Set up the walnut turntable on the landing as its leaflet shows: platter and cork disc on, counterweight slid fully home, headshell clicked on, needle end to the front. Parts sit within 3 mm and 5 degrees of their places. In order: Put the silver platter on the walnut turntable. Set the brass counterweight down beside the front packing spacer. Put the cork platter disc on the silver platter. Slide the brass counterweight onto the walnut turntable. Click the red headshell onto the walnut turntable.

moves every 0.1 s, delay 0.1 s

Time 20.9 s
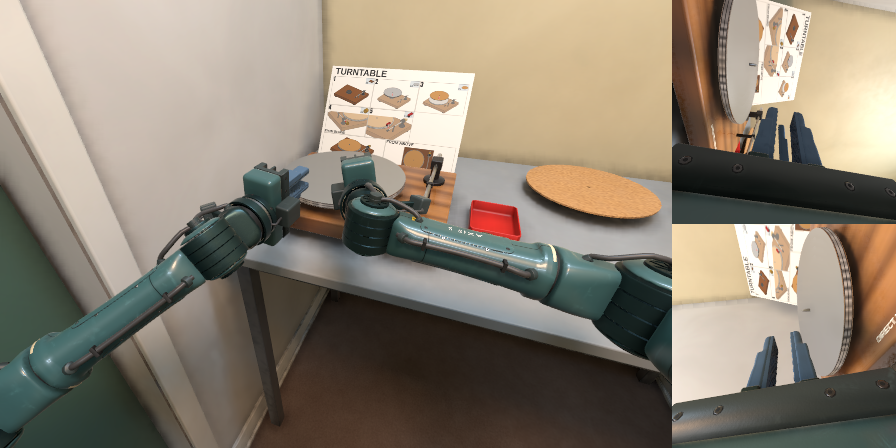C534 R509563389498512599516598488017e579563306 L484562380541500591509400496017e406587286 E499534

B501492493
B502488489
B503484486
B504480483
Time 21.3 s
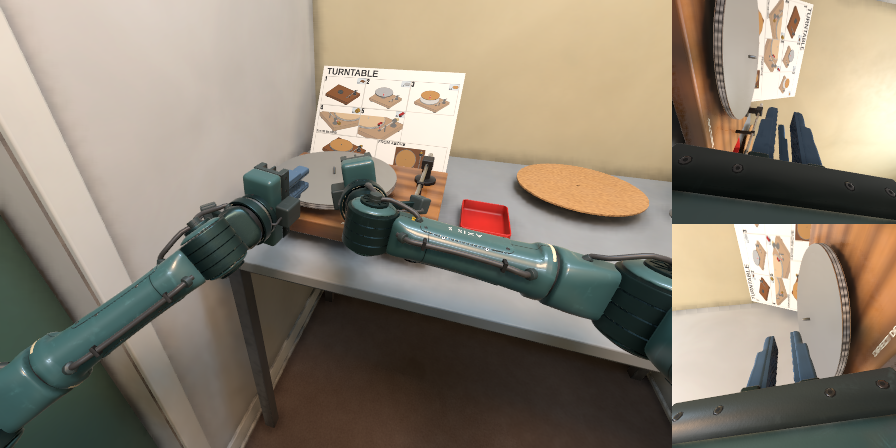C534 R509563389498512599516598488017e579563306 L484562380541500591508400496017e406587286 E499534

B504476480
B505473476
B505471474
B506468472
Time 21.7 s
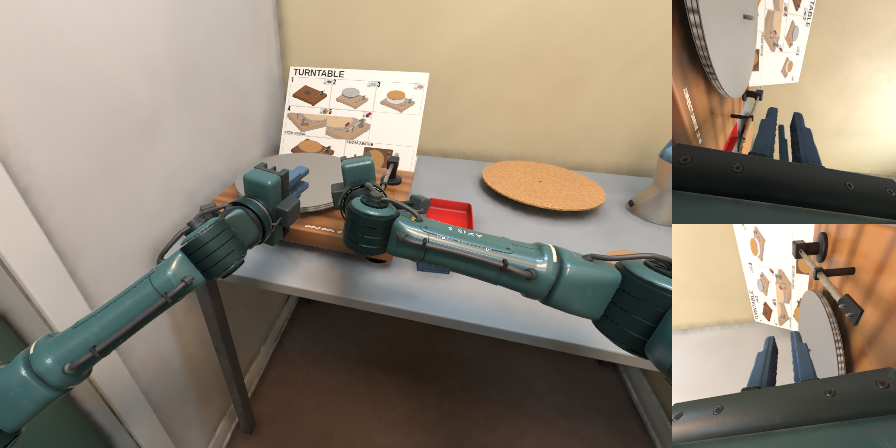C534 R509563389498512599516598488017e582563306 L484562380541500591508400496017e409587288 E499534

B506466470
B506464468
B506463467
B507462467
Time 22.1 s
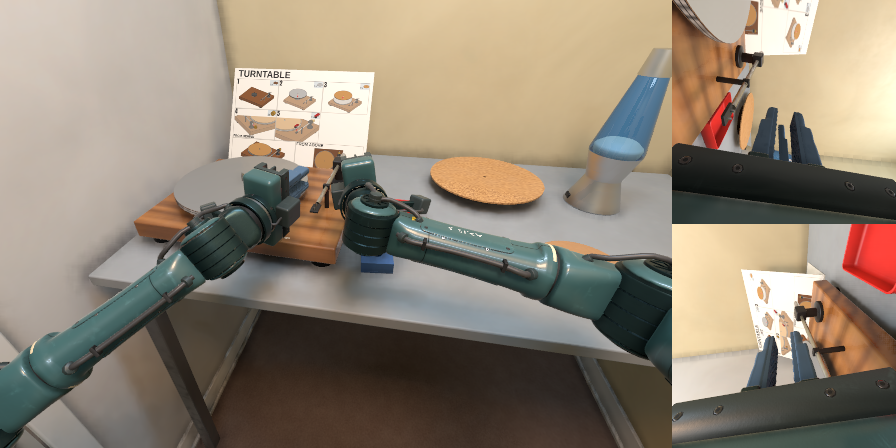C534 R509563389498512599516598488017e579563306 L484562380541500591508400496017e406587286 E499534

B507462466
B507462466
B506462467
B506463468
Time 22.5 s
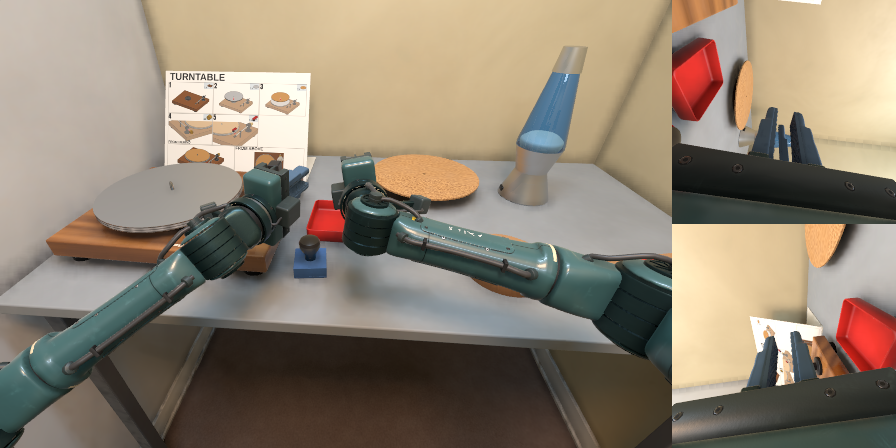C534 R509563389498513599516598488017e582563305 L484562380541500591509400496017e409587288 E499534

B506465469
B506467471
B506469473
B505472475
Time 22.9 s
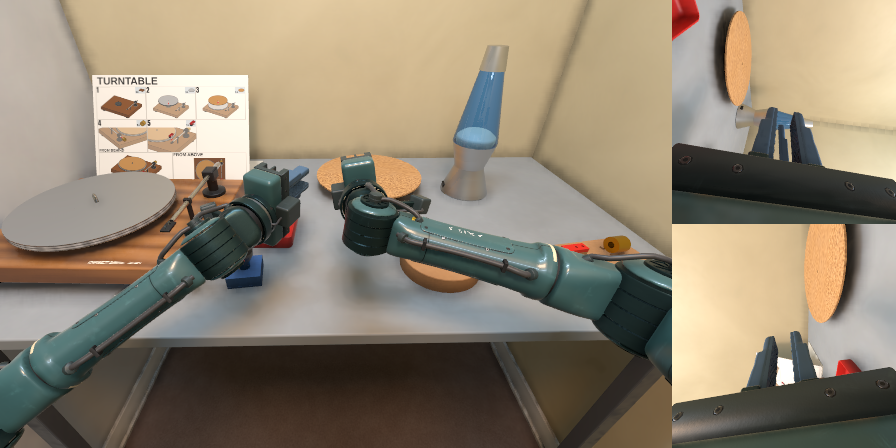C534 R509563389498512599516598488017e579563306 L484562380541500591509400496017e406587286 E499534

B504475477
B504478480
B504481484
B503485488
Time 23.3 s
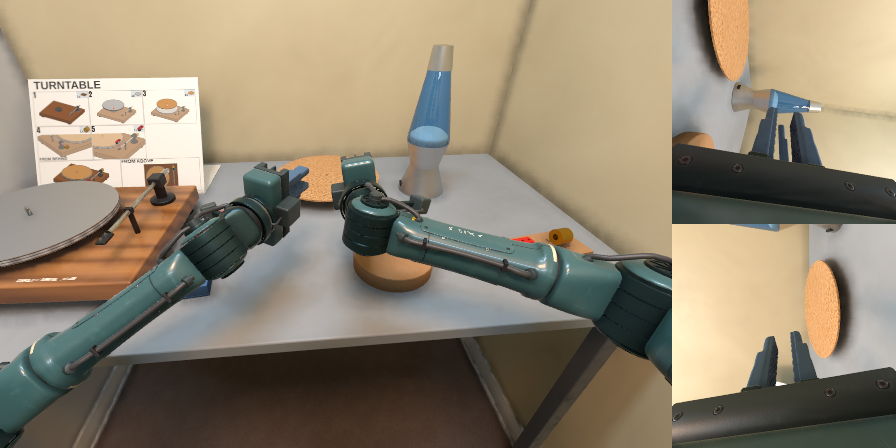C534 R509563389498512599516598488017e579563306 L484562380541500591509400496017e406587286 E499534

B502490491
B501494494
hold
hold
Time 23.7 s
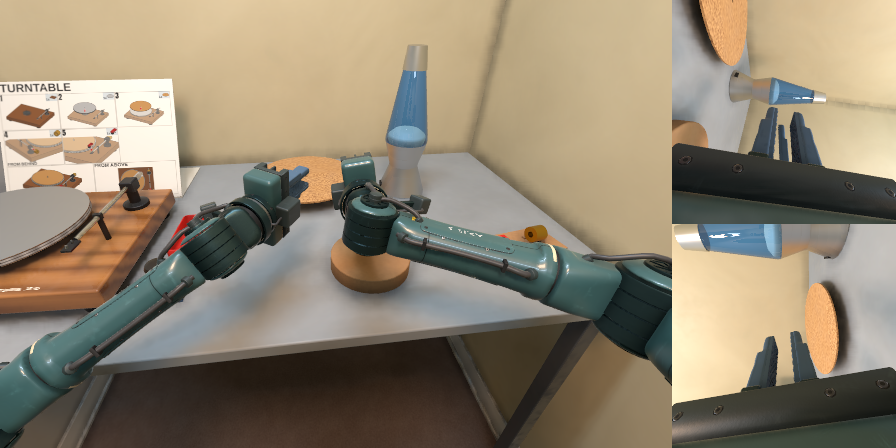C534 R509563389498512599516598488017e579563306 L484562380541500591509400496017e406587286 E499534

hold
hold
hold
R507503503497500499540 L499501502500500500540
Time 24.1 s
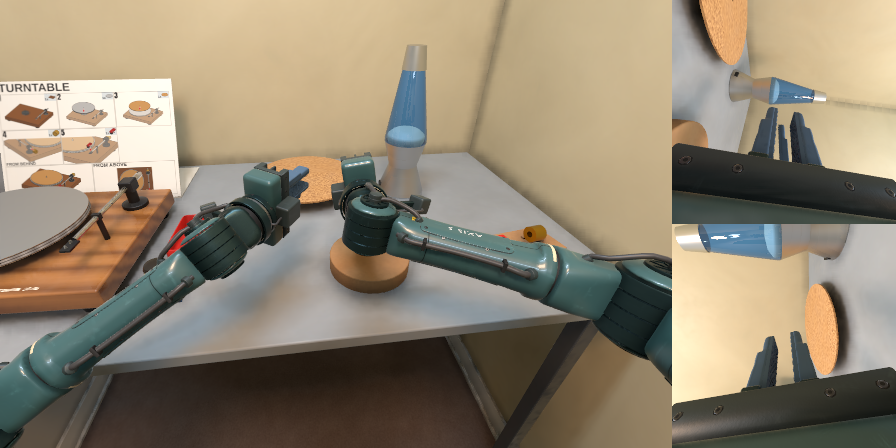C534 R509563389498512599516598488017e579563306 L484562380541500591509400496017e406587286 E499534

R516507506494500498540 L497502504500499500540
R529511509490500495537 L495502507500498500540
R537513509486501493500 L494503510500498499540
R541512508485502491500 L493503511500498499540
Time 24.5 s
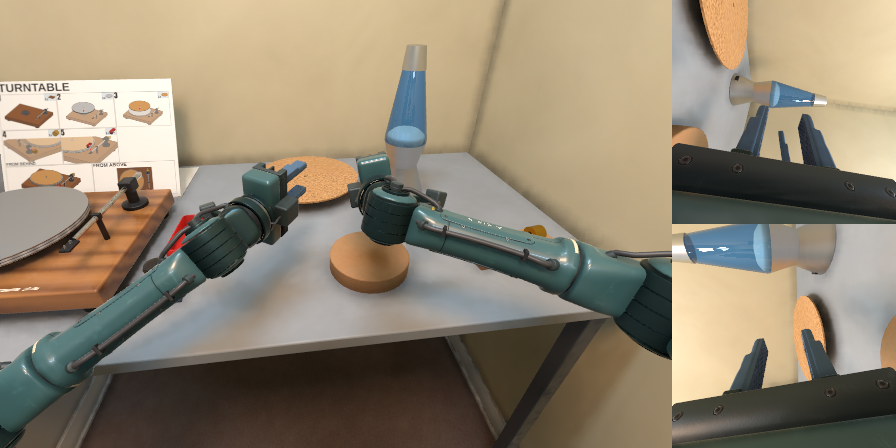C534 R515566391499521598520596479041e584561305 L483562381540500592509400497037e406587286 E499534

R541510506485502490500 L493504511499497499540
R541509504485503490500 L494503511499497499500
R541507502485504489500 L495504512499497500500
R540507500486504489500e512483496 L495505511498497500500
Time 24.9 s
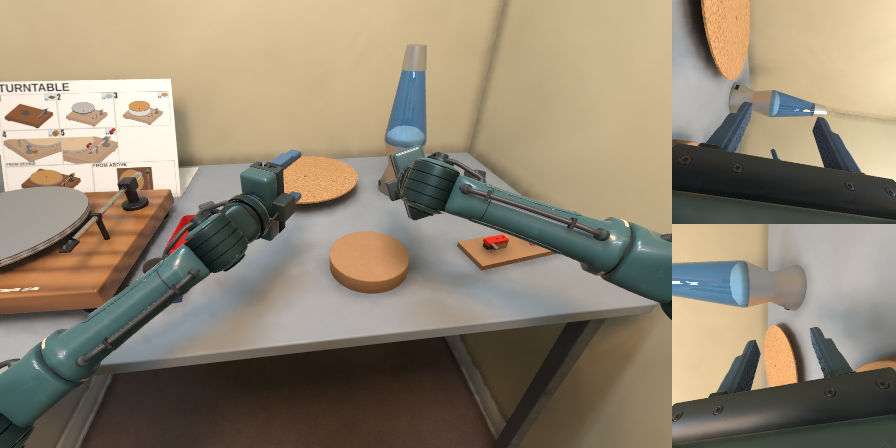C534 R535571394508545589533583455060e592556302 L480564387536501593507400498077e408587287 E499534

R538506498486504489500 L495506511498497499500
R539506497486505489500 L495507511498498499500
R539506496486506489500 L495508511498498499500
R539506495486507489500 L495508511497497500500
